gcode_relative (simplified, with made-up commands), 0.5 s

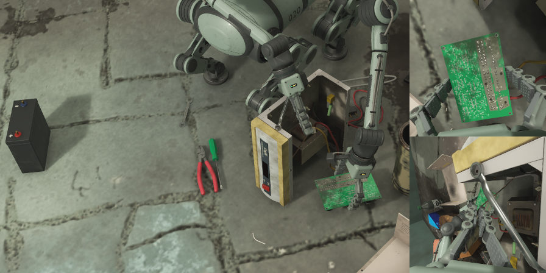R 375 397 267, 19 56 -81, -46 -67 -58, 5. L 354 520 38, 18 -15 -97, -63 -78 1, 116. Camera 1375 1085 1668, -44 -49 -76, -65 75 -11

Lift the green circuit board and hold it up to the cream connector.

T1 G91 G1 X0.0 Y0.0 Z0.0 A0.0 B0.0 C0.0 S0.0
T2 G91 G1 X4.8 Y-4.0 Z14.1 A1.8 B1.0 C0.1 S116.0
